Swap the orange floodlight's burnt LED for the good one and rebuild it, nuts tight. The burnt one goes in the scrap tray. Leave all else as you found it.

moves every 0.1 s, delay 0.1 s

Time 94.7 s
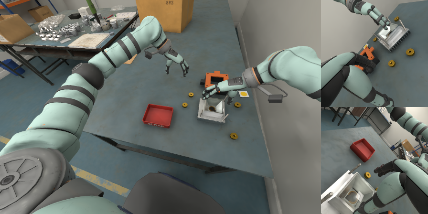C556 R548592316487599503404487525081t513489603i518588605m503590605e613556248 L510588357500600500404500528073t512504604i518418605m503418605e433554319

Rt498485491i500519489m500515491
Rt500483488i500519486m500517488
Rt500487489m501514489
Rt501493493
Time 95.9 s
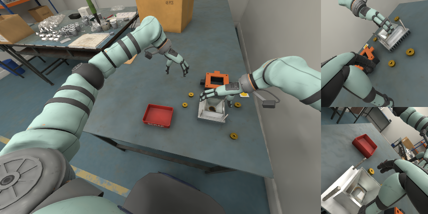C556 R548600316487599503405487528081t513481599i518596600m504596602e613561248 L510588357500600500404500528073t512504604i518418605m503418605e433554319

R500510499t500504502i500496502m500496502
R500504499t500505502
R500500499t500500499i500496502m500497501
Rt500495497i500499500m499500500
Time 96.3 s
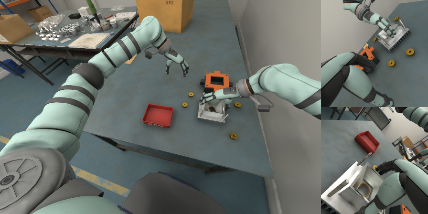C556 R549603316488599503405487529081t513485601i518592602m504592604e612562247 L510588357500600500404500528073t512504604i518418605m503418605e433554319

Rt500502501i500497501m500497501
Rt500509504i500493502m500492501
Rt500510505i500492503m500489502
Rt500507503i500493502m500490501
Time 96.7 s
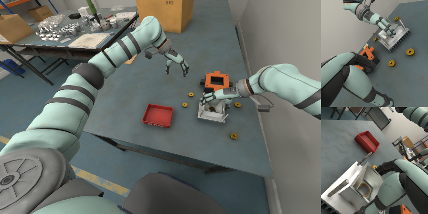C556 R549603316488599503405487529081t512489603i518586605m504585605e612562247 L510588357500600500404500528073t512504604i518418605m503418605e433554319

Rt500509502i500492501
Rt500509501i500499500m500500499
Rt501500500i500498501m500499500
Rt500504501i500494501m500495500
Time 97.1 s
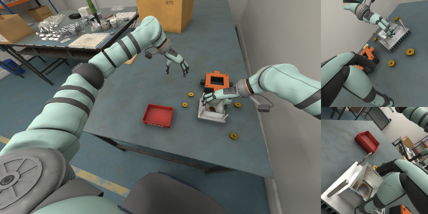C556 R549603316488599503405487529075t513495604i518583605m504582605e612562247 L510588357500600500404500528073t512504604i518418605m503418605e434554319

Rt500510502i499487502m500492500
Rt500513502m500493500
Rt500516503i500486500m500490500
Ri500487500
hold
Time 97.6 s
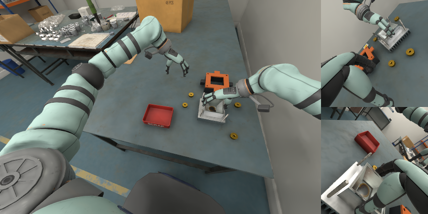C556 R549603316488599503405487529074t512494604i518580605m503580605e612562247 L510588357500600500404500528073t512504604i518418605m503418605e434554319

Rm500491500
hold
R500498499
R500495499
R500490499 L501498497
R500487499 L509498488
